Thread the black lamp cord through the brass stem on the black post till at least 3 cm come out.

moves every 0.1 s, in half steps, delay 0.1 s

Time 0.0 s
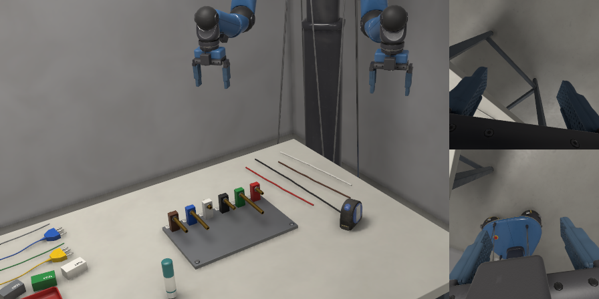C527 R478677710500600500408500539094e506640782 L616677668500600500592500461094e621643743

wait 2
B503499499
B506498497
B508497496
B510496495
B514494493
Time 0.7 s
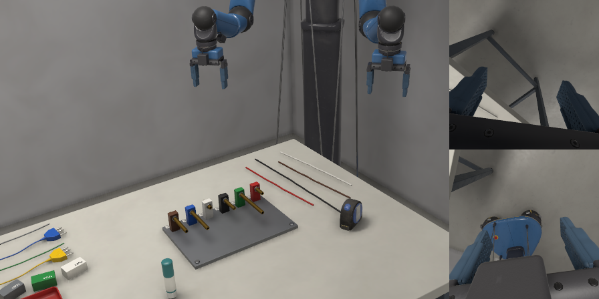C527 R474676709500600500408500540094e503640780 L612677665500600500592500460094e617643740

B516494492
B518493491
B520492490
R500500500 L500500500 B523491489
B525491488
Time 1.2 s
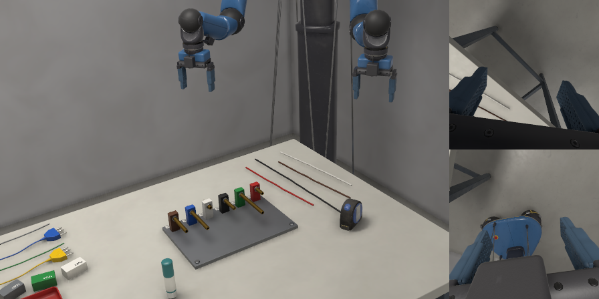C527 R462676705500600500410500543094e494640775 L598677656500600500590500457094e606643731

B526490486
B528489486
B530488485
B531487485
B532487484
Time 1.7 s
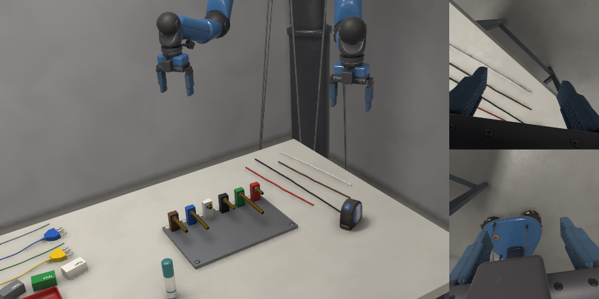C527 R444677700500600500412500548094e479640768 L576677643500600500588500452094e589643718

B533487483
B534487483
B534486483
B535486483
B535486482
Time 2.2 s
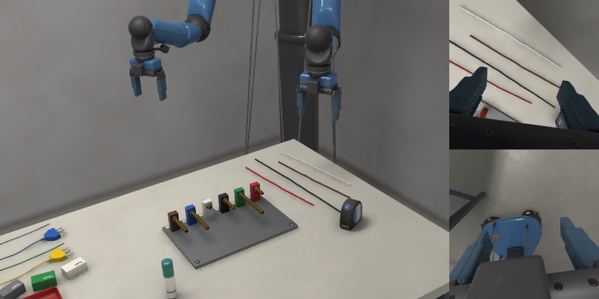C527 R421677695500600500416500554094e462640761 L550677629500600500584500446094e568643703

B535486482
B534486483
B534486483
B534487483
B533487483
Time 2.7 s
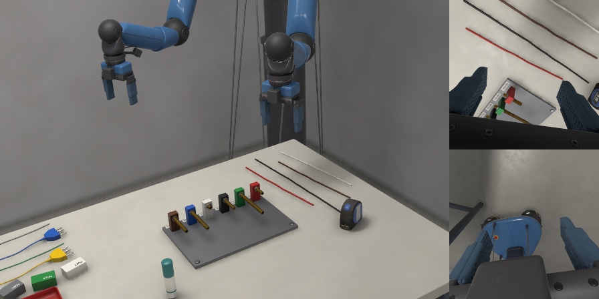C527 R398677692500600500419500559094e443640754 L522677618500600500581500441094e545643690

B532487484
B531488485
B529489486
B527489486
B526490487
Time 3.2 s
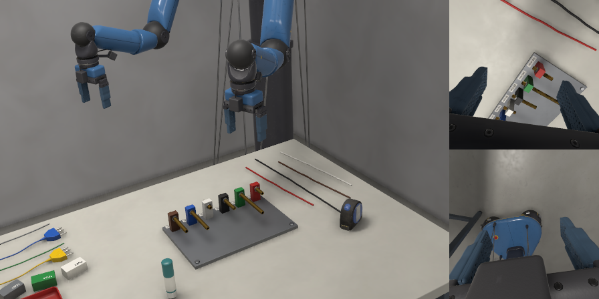C527 R378677690500600500423500564094e427640750 L498677609500600500577500436094e525643680

B524491488
B522491489
B520492490
B517494492
B515494493
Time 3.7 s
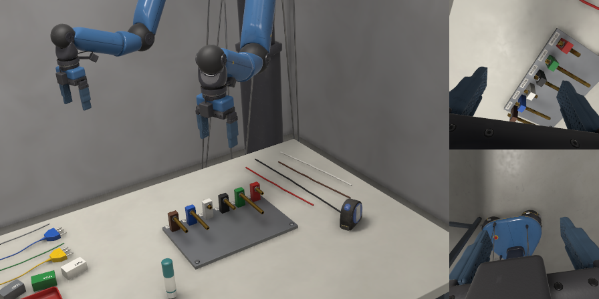C527 R364677689500600500426500567094e415640747 L480677603500600500575500433094e510643673

B512495494
B510496495
B507498496
B505498497
hold
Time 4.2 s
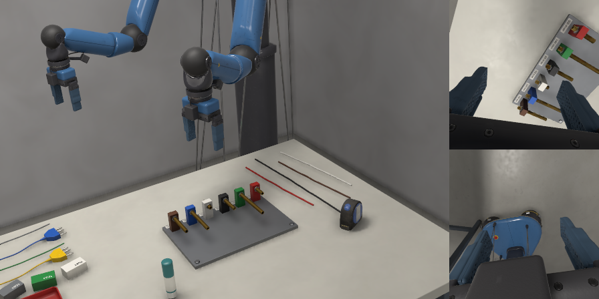C527 R358677689500600500427500568094e410640746 L473677601500600500573500432094e504643671

hold
hold
L515504499500508500497
L529510495500518500491
L546516491500526500500
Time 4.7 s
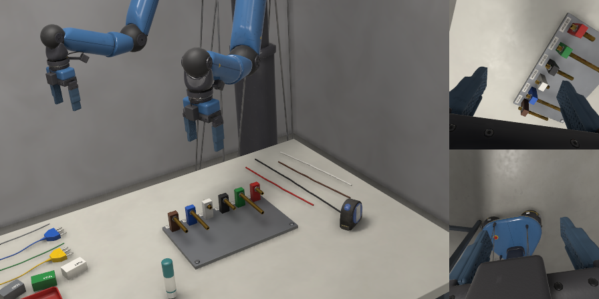C527 R358677689500600500427500568094e410640746 L476678601500600500569500427087e505643671

L555520490500532500491
L561520490500536500500
L561520490500536500494
L561520490500536500500
L561520490500536500494
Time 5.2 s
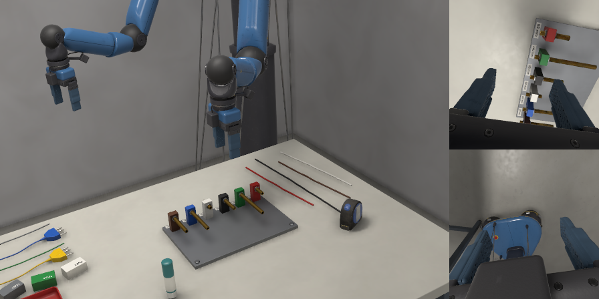C527 R358677689500600500427500568094e410640746 L492683598500600500541500409072e511645672

L561522490498536499500
L561522490498536499494
L562520488500538500500
L560520487501538498494
L560520487499536497500
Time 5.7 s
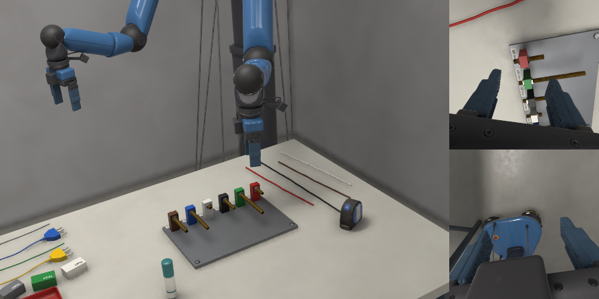C527 R358677689500600500427500568094e410640746 L509689595500600500507500400054e517645672

L561520490498536499494
L561520490500536500500
L559520489500536500494
L559520489500536500500
L561520490500536500494
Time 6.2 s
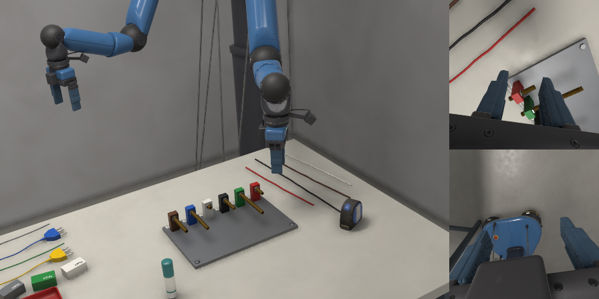C527 R358677689500600500427500568094e410640746 L525695591500600501472500404042e522645671

L561520490498536499500
L561520490498536499494
L559522489498536499500
L557524488500536500497
L555530490501536498500
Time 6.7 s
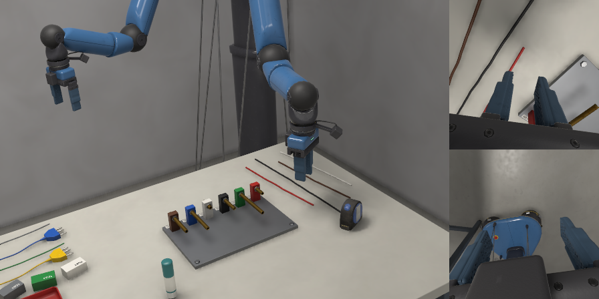C527 R358677689500600500427500568094e410640746 L542702588499600500441500419027e528642667

L550536490499536497496
L548542491498536499500
L545540493500536500500
L536534496500530500500
L525524496498520499500
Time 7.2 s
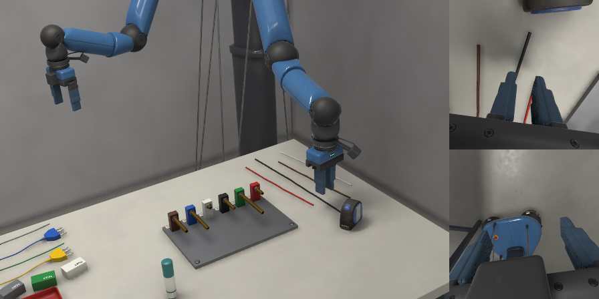C527 R358677689500600500427500568094e410640746 L554712586500600501418500443023e534639661

L514512496498510499500
L504504499
hold
hold
L500498500
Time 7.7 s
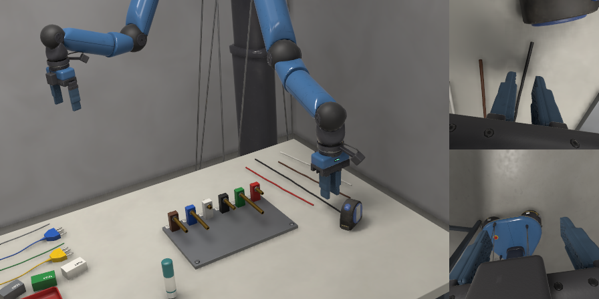C527 R358677689500600500427500568094e410640746 L556714586500600500416500446023e534638661

hold
L500508500
L500524500500502500500
L498532499500504500500
L498528499
L498522499500502500500
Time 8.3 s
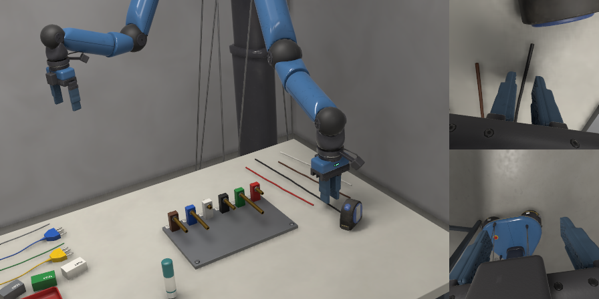C527 R358677689500600500427500568094e410640746 L556719586500600500415500448023e535637659

L500516500
L500510500
hold
L500500500
L500500500500500500477
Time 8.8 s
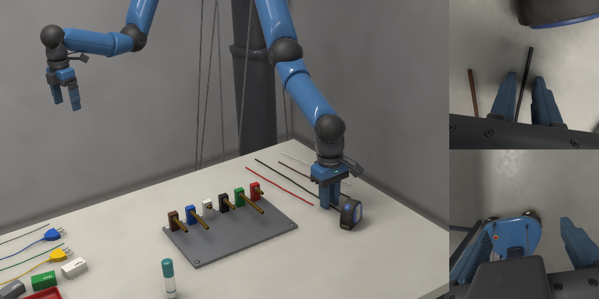C527 R358677689500600500427500568094e410640746 L556723585500600500414500448023e535636657

hold
hold
hold
hold
hold
L500496500
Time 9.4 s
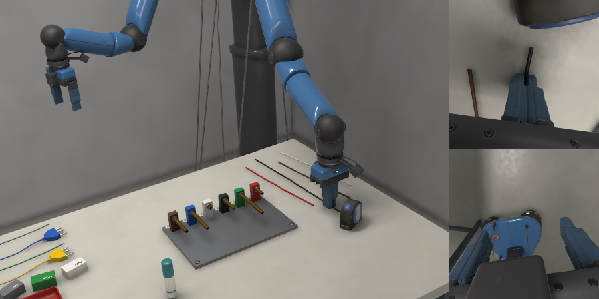C527 R358677689500600500427500568094e410640746 L556723585500600500414500448004e535636657

L499480504
L497460508
L494442511
L492430512
L493436513
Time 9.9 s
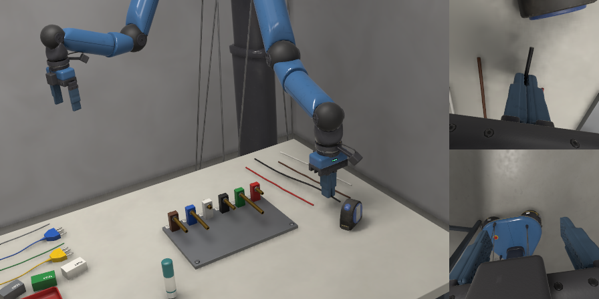C527 R358677689500600500427500568094e410640746 L555713587500600500414500448004e534639662

L494450511
L496472505
hold
hold
hold
